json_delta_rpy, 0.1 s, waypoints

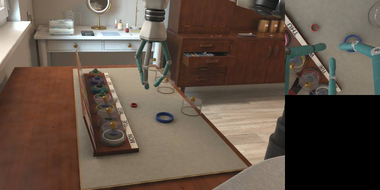R 540 -251 118, 1 -1 -100, -20 98 -1, 31, tips 0 -22 199, 19 11 199, -19 11 199. Base. Camera 1024 429 438, -52 -76 -40, -84 54 6

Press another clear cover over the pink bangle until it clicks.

{"arm": {"position": {"x": -101.9, "y": 39.1, "z": 4.7}, "rotation": {"roll": 0.3, "pitch": 0.7, "yaw": 0.1}, "thumb": {"thumb_x": 0.0, "thumb_y": 0.4, "thumb_z": -0.1}, "index": {"index_x": 0.3, "index_y": 0.2, "index_z": 0.1}, "middle": {"middle_x": -0.3, "middle_y": 0.1, "middle_z": 0.1}}, "base": {"forward": 0.0, "left": 0.4, "turn_left": 0.0}}
